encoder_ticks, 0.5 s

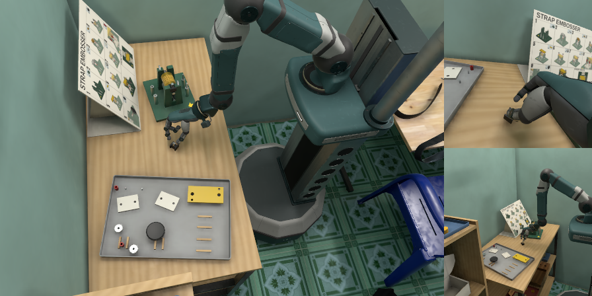R joints 3 51 131 -49 39, 536 4 62, 30 36 -88, 83 -55 5, 10, tips 15 29 124, 16 63 125, 7 43 74. Torso joints 719. Base. Camera 580 617 1083, -17 -46 -87, -97 21 8
2088,2626,3536,1490,2491,10,15,29,124,16,63,125,7,43,74,719,0,0,2048

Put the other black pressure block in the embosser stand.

2084,2610,3507,1588,2353,10,15,29,124,16,64,126,7,44,74,719,0,0,2048
